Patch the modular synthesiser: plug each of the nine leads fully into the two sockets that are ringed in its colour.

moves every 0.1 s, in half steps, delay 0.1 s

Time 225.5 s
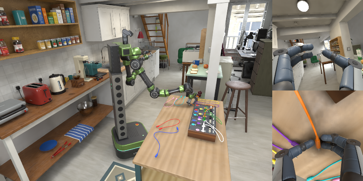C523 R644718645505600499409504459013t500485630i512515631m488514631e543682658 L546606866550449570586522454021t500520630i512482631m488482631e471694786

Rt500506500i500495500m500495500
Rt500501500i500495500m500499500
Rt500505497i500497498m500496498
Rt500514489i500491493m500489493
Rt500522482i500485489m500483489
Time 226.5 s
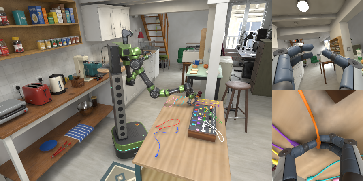C523 R644717645505600499409504459003t500491627i512511630m488511630e543682658 L546606866550449570586522454021t500520630i512482631m488482631e471694786

R502464490
R502458490
R504456490
R502460490
R502466490
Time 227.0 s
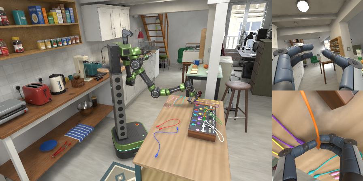C523 R645710643505600499409504459003t500491627i512511630m488511630e546680657 L546606866550449570586522454021t500520630i512482631m488482631e471694786

R500478494
hold
hold
hold
hold
R498470492
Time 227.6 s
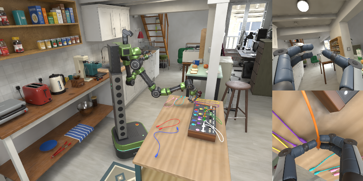C523 R645707642505600499409504459003t500491627i512511630m488511630e547679656 L546606866550449570586522454021t500520630i512482631m488482631e471694786

R498438484
R498402472
R498382468498498500500
R500366462494494496500
R500360460488488492500
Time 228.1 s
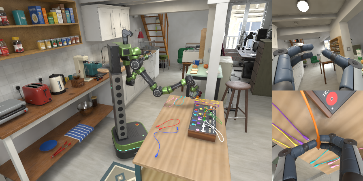C523 R645689637506600498409504458003t500491627i512511630m488511630e553674653 L546606866550449570586522454021t500520630i512482631m488482631e471694786

R504358458482484488500
R508360456478480486500
R516362452476480484500
R522366446476480484500
R532370442476478484500
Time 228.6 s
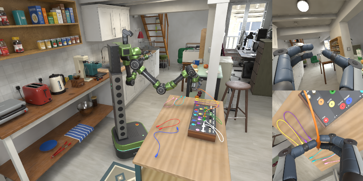C523 R648662627516598486416506446003t500491627i512511630m488511630e562664647 L546606866550449570586522454021t500520630i512482631m488482631e471694786

R542374436476478484500
R554384430476478484500
R564398424476478482500
R578422418476478482500
R590448412476478482500
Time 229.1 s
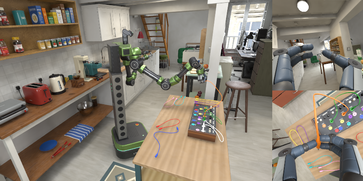C523 R660639613530592473426505433003t500491627i512511630m488511630e572648639 L546606866550449570586522454021t500520630i512482631m488482631e471694786

R598480410476478482500
R604508410476478482500
R604534412476478482500
R604550416476478482500
R600560422476480482500
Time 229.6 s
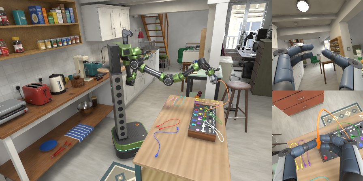C523 R681640594545582465438501422003t500491627i512511630m488511630e576634633 L546606866550449570586522454021t500520630i512482631m488482631e471694786

R592564428476480482500
R552578448476480482500
R504592474476480482500
R458610500482484486500
R430612516488490490500
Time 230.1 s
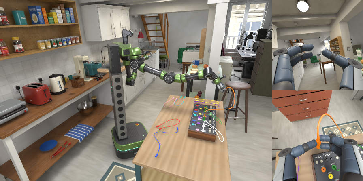C523 R691657585558571460449494414003t500491627i512511630m488511630e574636630 L546606866550449570586522454021t500520630i512482631m488482631e471694786

R410598532492496492500
R400576544492498490500
R402552548488500480500
R412532546480500470500
R424526540476500462500
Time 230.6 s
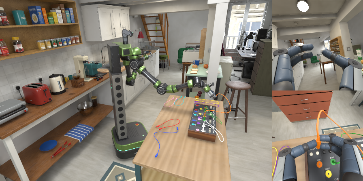C523 R673672592566561456450493414003t500491627i512511630m488511630e556667639 L546606866550449570586522454021t500520630i512482631m488482631e471694786

R434530538472500458500
R446542530472500458500
R458556524472500458500
R472566514474500460500
R482572508476502464500
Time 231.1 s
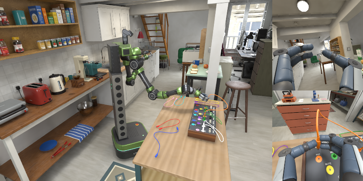C523 R664680598580530448448491415003t500491627i512511630m488511630e536684650 L546606866550449570586522454021t500520630i512482631m488482631e471694786

R490572502484502476500
R494566500
R496546498496500494500
R498524500498500498500
hold
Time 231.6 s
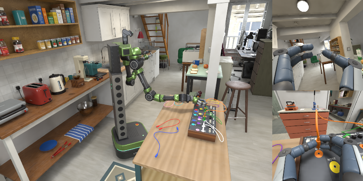C523 R663692598582518445446491416003t500491627i512511630m488511630e531687653 L546606866550449570586522454021t500520630i512482631m488482631e471694786

R498500500
hold
hold
hold
hold
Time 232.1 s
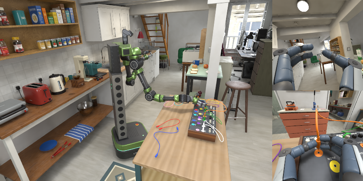C523 R663692598582518445446491416003t500491627i512511630m488511630e531687652 L546606866550449570586522454021t500520630i512482631m488482631e471694786

hold
hold
hold
hold
R496500502
R494502504500500502500
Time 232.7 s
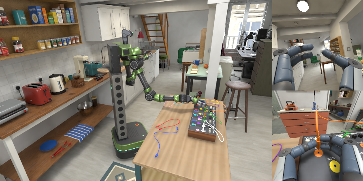C523 R663692598582518445446491416003t500491627i512511630m488511630e531687652 L546606866550449570586522454021t500520630i512482631m488482631e471694786

R490506506498502504500
R492506504
R496508502
R500506498500500500500
R502508498
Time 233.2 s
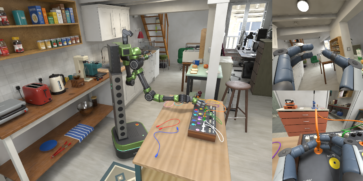C523 R662694598581519445446489417003t500491627i512511630m488511630e530687653 L546606866550449570586522454021t500520630i512482631m488482631e471694786

R502508498
R500510500
R498508500
hold
hold
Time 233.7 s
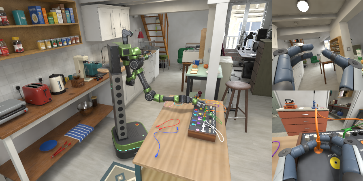C523 R662696598581519445446489417003t500491627i512511630m488511630e530687653 L546606866550449570586522454021t500520630i512482631m488482631e471694786

hold
R498504500
R498508502
R496514502
R496518502
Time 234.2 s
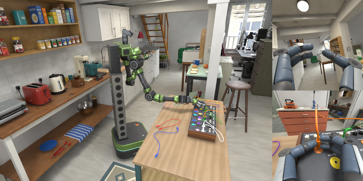C523 R662696598581518445446489417003t500491627i512511630m488511630e530687653 L546606866550449570586522454021t500520630i512482631m488482631e471694786

R496522502
R496520502
R496524502
R496528502
R496532502
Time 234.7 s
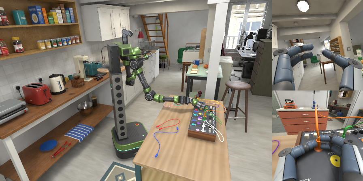C523 R662697598581518444446489417003t500491627i512511630m488511630e530687653 L546606866550449570586522454021t500520630i512482631m488482631e471694786

R496536502
R496540502
R496544502
R502504496500500500500
hold
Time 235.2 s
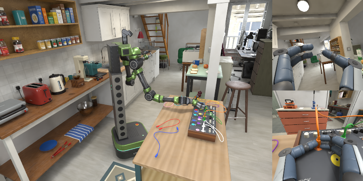C523 R662698598581517444445489417002t500492626i512512630m488511630e530687653 L545607867550449570586522454021t500520630i512482631m488482631e471694786

R502496498 L502498496
hold
hold
hold
hold
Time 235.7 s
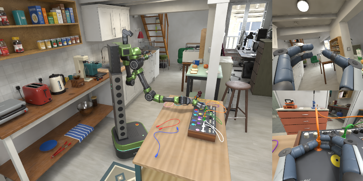C523 R662698598581517444445489417002t500492625i512512631m488512630e530687653 L546606866550449570586522454021t500520630i512482631m488482631e471694786

hold
Rt500517487i500482488m500482488
Rt500511493i500488492m500488493
Rt500498500i500499497m500499497
Rt500489504i500506500m500506500
Rt500488504i500506500m500507500
Rt500489504i500506501m500507501
